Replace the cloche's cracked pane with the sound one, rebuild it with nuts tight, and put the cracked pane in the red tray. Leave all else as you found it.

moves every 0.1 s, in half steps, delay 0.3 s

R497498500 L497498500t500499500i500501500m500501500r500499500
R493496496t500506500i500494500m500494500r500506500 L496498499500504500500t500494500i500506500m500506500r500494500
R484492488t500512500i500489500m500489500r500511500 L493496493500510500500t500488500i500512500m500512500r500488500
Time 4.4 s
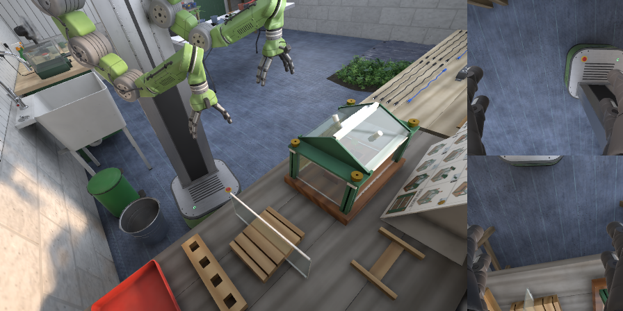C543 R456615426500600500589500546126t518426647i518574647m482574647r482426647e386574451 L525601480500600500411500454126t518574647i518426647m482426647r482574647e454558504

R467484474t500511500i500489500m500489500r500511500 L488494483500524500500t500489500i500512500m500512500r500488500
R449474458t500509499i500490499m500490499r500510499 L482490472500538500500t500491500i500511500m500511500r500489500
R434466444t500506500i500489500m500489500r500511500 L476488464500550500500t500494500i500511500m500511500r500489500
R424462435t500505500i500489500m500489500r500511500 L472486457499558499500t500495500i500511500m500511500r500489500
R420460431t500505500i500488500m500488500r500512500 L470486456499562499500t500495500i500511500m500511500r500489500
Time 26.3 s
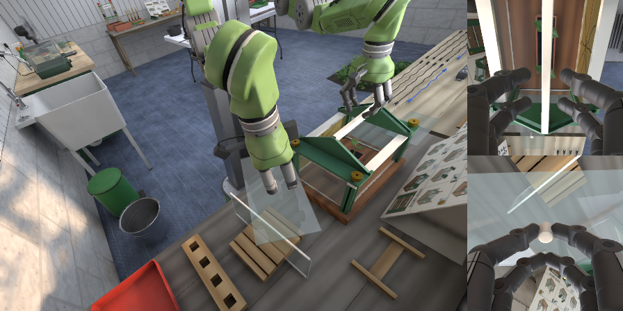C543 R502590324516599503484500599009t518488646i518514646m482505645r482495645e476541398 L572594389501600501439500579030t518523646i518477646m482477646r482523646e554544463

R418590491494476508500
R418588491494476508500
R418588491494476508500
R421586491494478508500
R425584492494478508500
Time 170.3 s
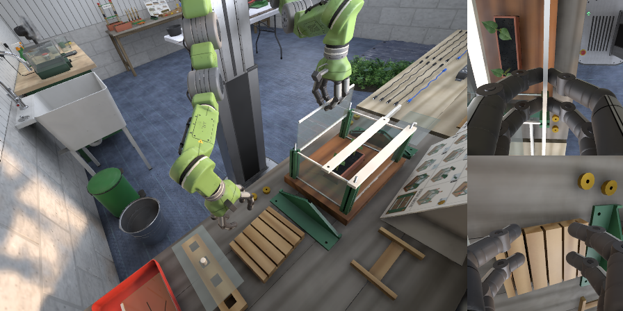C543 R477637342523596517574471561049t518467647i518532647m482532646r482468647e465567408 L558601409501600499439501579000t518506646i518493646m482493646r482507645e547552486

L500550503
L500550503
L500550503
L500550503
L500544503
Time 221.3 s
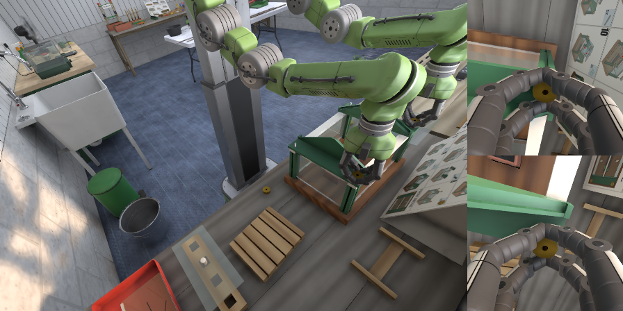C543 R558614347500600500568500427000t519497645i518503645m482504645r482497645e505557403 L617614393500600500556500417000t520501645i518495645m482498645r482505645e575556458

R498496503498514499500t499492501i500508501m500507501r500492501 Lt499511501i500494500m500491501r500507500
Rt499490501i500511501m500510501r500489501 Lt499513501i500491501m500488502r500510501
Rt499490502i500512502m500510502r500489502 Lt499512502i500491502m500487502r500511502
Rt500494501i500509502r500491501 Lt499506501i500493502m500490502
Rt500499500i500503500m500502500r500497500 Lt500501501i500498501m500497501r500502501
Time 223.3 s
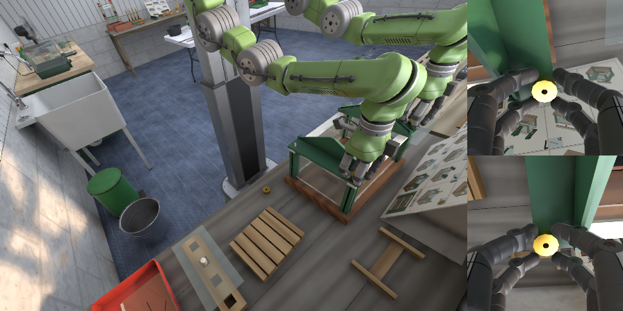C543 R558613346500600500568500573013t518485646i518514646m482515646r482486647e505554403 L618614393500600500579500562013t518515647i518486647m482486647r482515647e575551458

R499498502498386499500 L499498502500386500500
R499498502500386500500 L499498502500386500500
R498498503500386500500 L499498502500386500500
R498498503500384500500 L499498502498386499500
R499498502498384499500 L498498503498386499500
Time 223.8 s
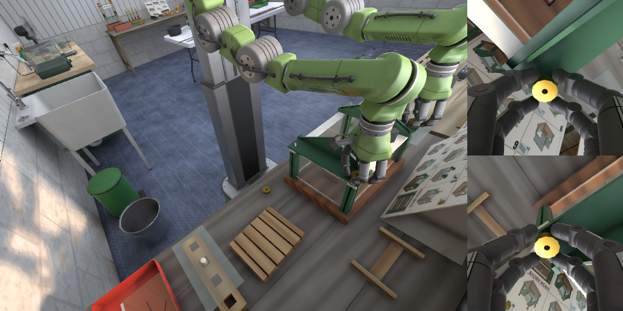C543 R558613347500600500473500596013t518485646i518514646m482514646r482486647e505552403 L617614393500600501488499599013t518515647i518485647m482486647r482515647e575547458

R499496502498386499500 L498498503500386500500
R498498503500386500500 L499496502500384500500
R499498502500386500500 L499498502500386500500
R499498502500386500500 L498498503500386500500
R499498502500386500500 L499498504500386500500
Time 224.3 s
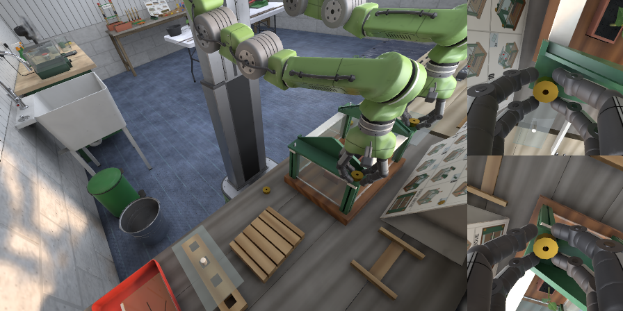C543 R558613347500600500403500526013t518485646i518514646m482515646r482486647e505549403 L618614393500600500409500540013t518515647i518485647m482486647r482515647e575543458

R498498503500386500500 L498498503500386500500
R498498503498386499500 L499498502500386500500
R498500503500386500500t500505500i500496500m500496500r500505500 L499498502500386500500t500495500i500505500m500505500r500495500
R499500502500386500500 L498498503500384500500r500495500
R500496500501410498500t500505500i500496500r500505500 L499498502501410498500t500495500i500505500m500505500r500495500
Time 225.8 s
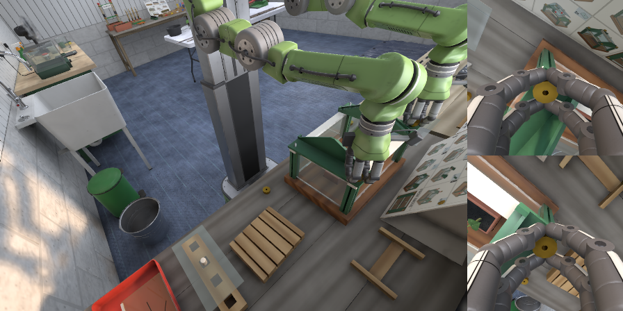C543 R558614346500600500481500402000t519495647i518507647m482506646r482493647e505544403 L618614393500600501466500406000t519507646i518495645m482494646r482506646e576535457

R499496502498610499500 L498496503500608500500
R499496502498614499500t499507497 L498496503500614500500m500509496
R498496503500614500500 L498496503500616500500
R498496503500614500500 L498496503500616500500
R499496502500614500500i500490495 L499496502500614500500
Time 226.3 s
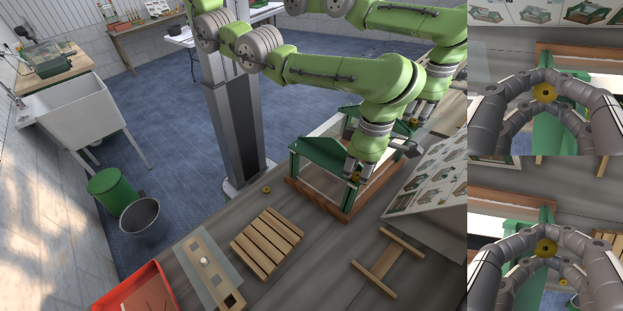C543 R558614346500600500421500439000t519497646i518503645m482505645r482497645e505547404 L618614393500600500413500451000t519504645i518496645m482497644r482504645e576537457

R499496502500616500500t499508496m500489495r500511494 L499496502500614500500
R499496502500616500500 L498496503500614500500
R498496503500614500500 L498496503500616500500
R498496503500614500500 L498496503500616500500
R498496503500616500500 L498496503500614500500
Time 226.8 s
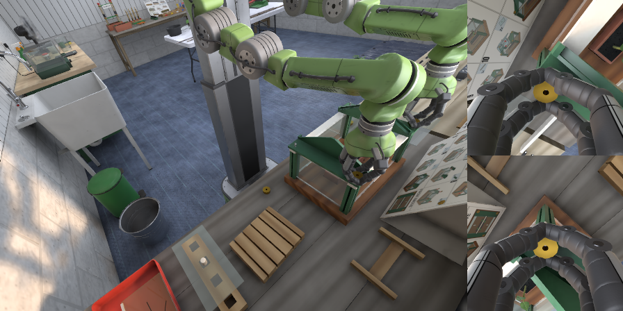C543 R558614346500600500407500536000t519498646i518504645m482504645r482497645e505551404 L618614393500600500413500550000t519504645i518496645m482498644r482504645e575541458

R498496503500614500500 L498496503500614500500
R498496503500614500500 L499496502500614500500
R499496502500614500500 L499496502500614500500
R499496502500614500500 L499496504500614500500
R498496503500616500500 L499496504500616500500
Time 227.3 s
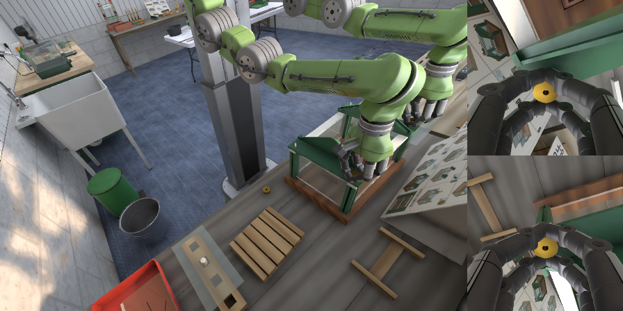C543 R558614347500600500483500598000t519498646i518504645m482504645r482497645e505554404 L617614393500600500498500600000t519504645i518496645m482498644r482504645e575545458

R498496503500616500500 L498496503500616500500
R499496502500614500500 L499496502500616500500
R499496502500614500500 L499496502500614500500
R498496503500614500500 L498496503500614500500
R498496503500616500500 L498496503498614499500
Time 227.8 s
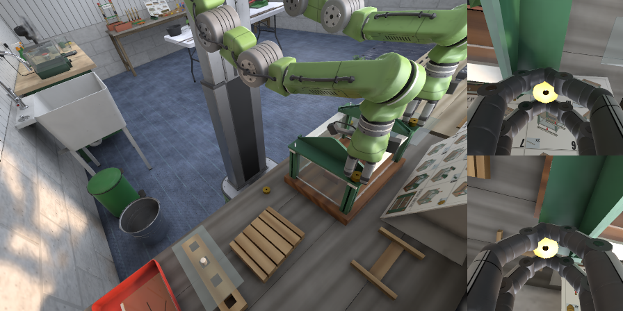C543 R558614346500600500575500566000t520498646i518504645m482504645r482497645e505556403 L617614393500600500585500553000t519504645i518496645m482498644r482504645e575548458

R498496503500616500500 L498496503498614499500
R499496502498614499500 L498496503500614500500
R499496502498614499500 L498496503500616500500
R499496502500614500500 L499496502500616500500
R496496502500614500500 L499496502498614499500
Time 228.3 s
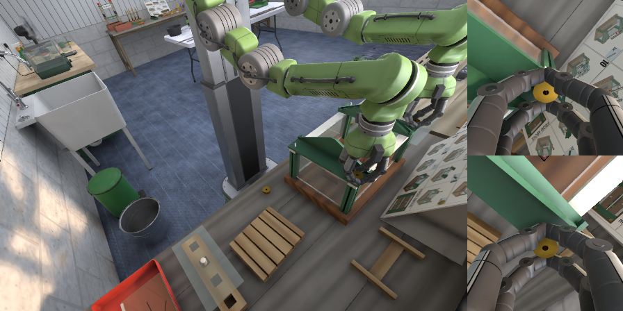C543 R558614347500600500595500469000t520497646i518504645m482504645r482498645e505558403 L617614393500600500590500456000t519503645i518496645m482498644r482504645e575551458

R496496502500608500500m500490495 L499496502498606499500
R498496503498570499500t499503498i500494497m500495497r500505497e502498497 L498496503500570500500t499499499i500506497m500503498r500494497e504532495
R498496503498528499500t499495500i500504500m500503500r500496500 Lt499506501i500497500m500494501r500503500
Rt499489500i500510501m500509501r500489501 Lt499510501i500491501m500489502r500510501
R499496502500500500500t499488501i500512502m500510502r500488501 Lt499510502i500490502m500488503r500511502
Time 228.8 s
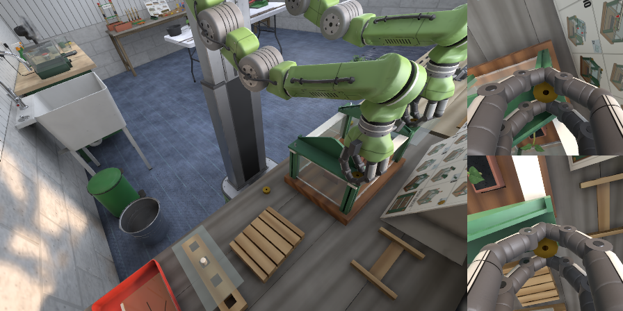C543 R558614346500600500535500406000t520497646i518504645m482504645r482497645e505559403 L618614393499600500520500402000t519504645i518496645m482498644r482504645e575555458

Rt499490501i500511502m500510502r500489501 Lt499507501i500491501m500489502r500510502
Rt500497501i500505501m500504501r500494501 Lt500502501m500495501r500504501
Ri500501500m500501500r500499500 Li500499500m500499500r500501500
R499500502500492500500t500502500i500499500m500499500r500501500 L499500502500494500500t500499500r500499500
R498500503500454500500 L499500502498456499500
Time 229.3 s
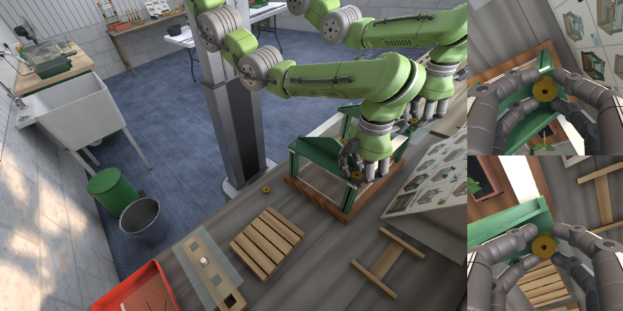C543 R558613347500600500533500405016t518484647i518516647m482515647r482484647e505559403 L617614393500600500518500402014t518515647i518485647m482484647r482516647e575556458

R498498503500412500500i500499500 L498498503498412499500
R498498503500390500500r500501500 L498498503500390500500
R499496502500386500500 L499498504500386500500
R499498502500386500500 L500498503500386500500
R499498502500386500500 L499498502500384500500
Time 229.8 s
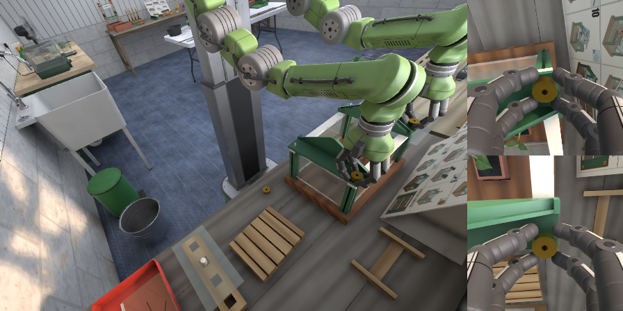C543 R558614347500600500575500434013t518486647i518515647m482515647r482485646e505558403 L617614393500600500564500423013t518514647i518485647m482485647r482515647e575556458

R498500503500386500500 L497498500500384500500m500501500
R499498502500384500500 L497500500500386500500m500501499
R497498500500386500500 L499500502500386500500e502492497
R498498503500386500500 L498498503500386500500
R498498503500386500500 L498496503500386500500
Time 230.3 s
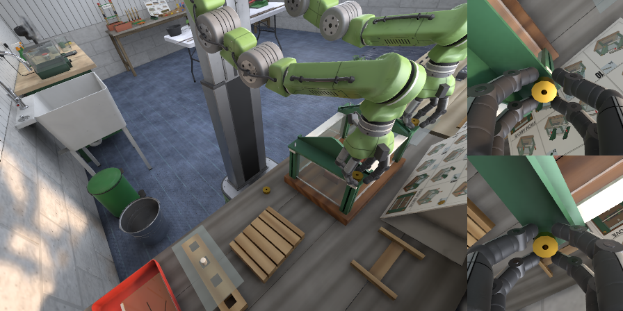C543 R558614347500600500595500530013t518486647i518515647m482515647r482486646e505556403 L618614393500600500599500515013t518514647i518485647m482485647r482515647e575553458

R498500503500384500500 L498498503500386500500
R499498502498384499500 L499498502500384500500
R499498502498386499500 L499498502500384500500e504490495
R499498502500386500500e502492497 L499498502500386500500
R499498502500386500500 L499498502500386500500
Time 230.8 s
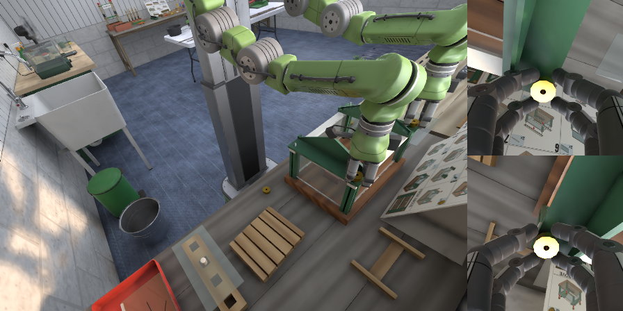C543 R558614347500600500523500597013t518486647i518514647m482515647r482486646e505554403 L618614393500600500538500592012t518514647i518486647m482486646r482515647e575550458

R498498503500386500500 L499498502498386499500
R498498503500386500500 L498498503498386499500
R499496502500386500500 L498498503500386500500
R499498502500386500500 L498498503500386500500
R499498502498384499500 L499498502500384500500
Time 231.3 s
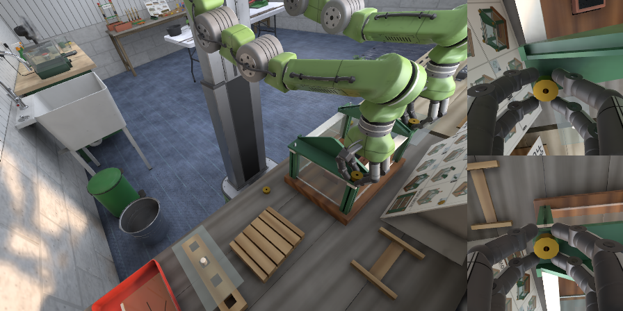C543 R558614347500600500429500570013t518486647i518514647m482514647r482486646e505551403 L618614393500600500440500580013t518514647i518486647m482486646r482515647e575547458

R499498502498384499500 L499498502500384500500e502492497
R498498503500386500500 L499498502498386499500
R498498503500386500500 L498498503498386499500
R498498503500386500500 L498500503500386500500
R499498502500386500500t500503500i500497500m500497500r500503500 L499498502500386500500t500497500i500503500m500502500r500497500
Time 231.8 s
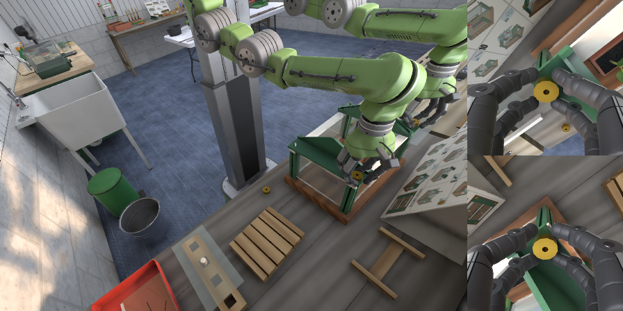C543 R558614346500600500403500475013t518486647i518514647m482514647r482486646e505548404 L618614393500600500400500490013t518514647i518486647m482486646r482515647e575544458

R498500503500386500500t500505500i500495500m500495500r500505500 L499498502500386500500t500494500i500505500m500504500r500495500e504492495
R499498502500392500500t500505500i500495500m500494500 L498498503500392500500r500495500
R499498502500432500500t500505500i500495500m500494500r500505500 L498498503500432500500t500494500i500505500m500504500r500501500
R499498502500472500500t500505500i500495500m500494500r500505500 L499498502500472500500t500494500i500505500m500504501
Rt500505500i500495500r500501500 Lt500499499i500505500m500504500
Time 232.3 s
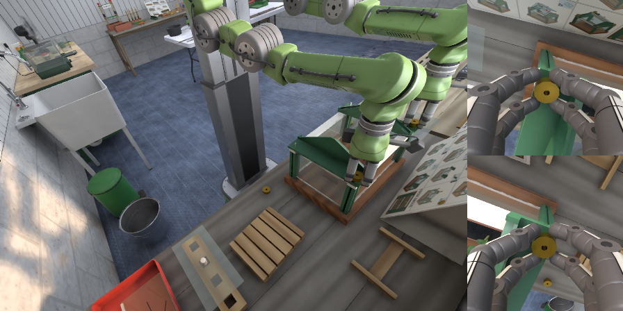C543 R558614347500600500470500405005t518490647i518511647m482510647r482489647e505545403 L617614393499600500455500411004t518510647i518489647m482488646r482510647e576541458

Rt500503499i500497499m500495498r500504498 Lt500499499i500503500m500501500r500499500
Rt500505496i500492495m500491495r500509495 Lt500495497i500505497m500505497r500492497
Rt500508495i500487493m500487493r500514494 L498498503t500490496i500509495m500509495r500487495
R499498502500526500500r500513494e502496497 L498498503500526500500t500491497m500509496r500489496e501510498
R499496502500570500500t500508496 L498496503498568499500r500494498
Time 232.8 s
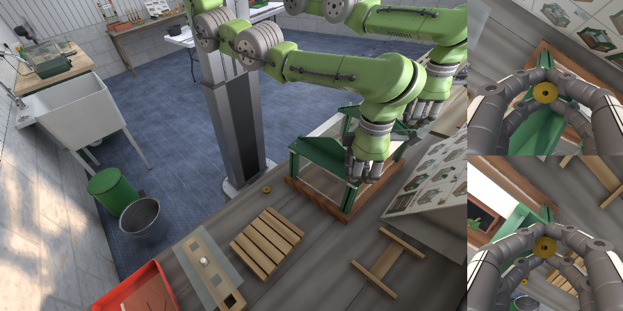C543 R558614347500600500482500402000t519494647i518507647m482505647r482492646e505544403 L618614393499600500467500406000t518508647i518494647m482491647r482511647e576541457

R498496503500602500500 L499496502498602499500t500493497i500509496r500494498
R498496503498612499500m500489495r500511495 L499496502500614500500t500492496i500511495m500509496r500492497
R499496502498614499500m500490495 L499498502500614500500t500491496i500513494m500510496r500491496
R499496502500614500500 L499498502500614500500m500509496r500491496
R499496502500616500500 L498496503500616500500t499493497r500491496
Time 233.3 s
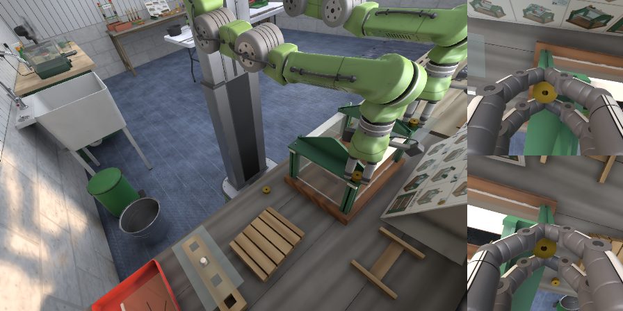C543 R558614347500600500428500431000t520496645i518503644m482503645r482495645e505546404 L618614393500600500418500443000t519505646i518493646m482495645r482506645e575544458

R499496502500614500500e504504495 L498496503500614500500i500512495m500508496e502518497
R498496503500614500500 L498496503500614500500
R498496503500616500500 L499496504500614500500
R499496502500616500500 L499496504500616500500r500490496
R499496502500614500500 L499498502500614500500
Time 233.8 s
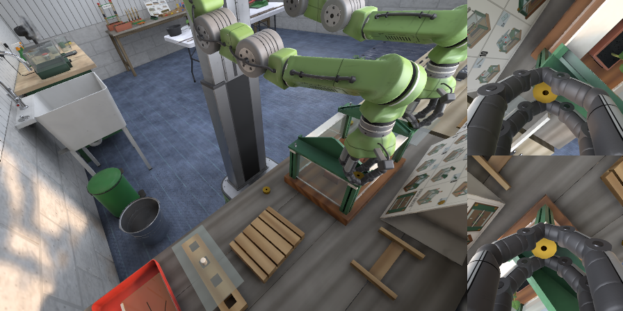C543 R558614347500600501403500526000t520496645i518503644m482503645r482495645e505549403 L617614393500600500408500540000t520501645i518495646m482498644r482505645e575548458

R496496502499614502500 L499498502500614500500
R496496502499616502500 L498496503500616500500
R499496502500614500500 L499496504500616500500
R499494502500614500500 L500496503500614500500
R497494500500616500500 L500496503500614500500
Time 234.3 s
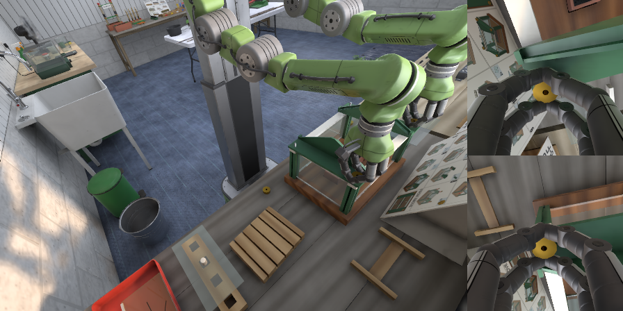C543 R558614347500600500473500596000t520496645i518503644m482503645r482496645e505553404 L617614393500600500488500599000t520501645i518495646m482498644r482505645e575551458

R497496500500616500500 L498496503500614500500
R497496500500614500500t499506498 L498496503498614499500t499493497
R497494500499614502500 L498498503498616499500
R497494500499614502500 L500498503500616500500i500514493m500508496
R497496500500616500500i500491496m500489495r500509496 L499496502501614498500
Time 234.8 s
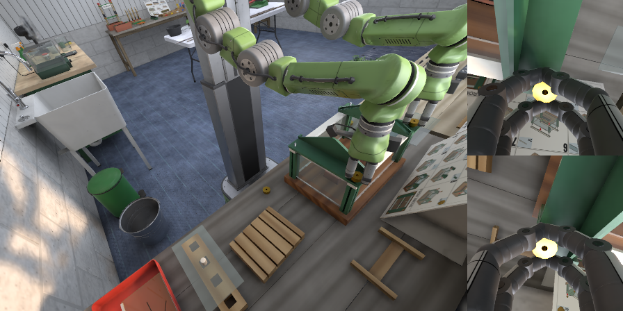C543 R558614347500600501568499573000t520496645i518503645m482504645r482497645e505556403 L617614393500600500578500562000t520500645i518494647m482498644r482505645e575553458

R497496500498616499500t499507497 L499496502500614500500r500490495
R497496500498614499500 L498498503500614500500
R497496500500614500500i500491496m500487494r500509496 L498498503498614499500t499497499i500512495m500504499r500493497
R497496500500616500500i500490495m500485493 L498498503498616499500t499497498i500514494m500504498r500492496
R497498500500616500500t499510495 L498498503500616500500i500513494
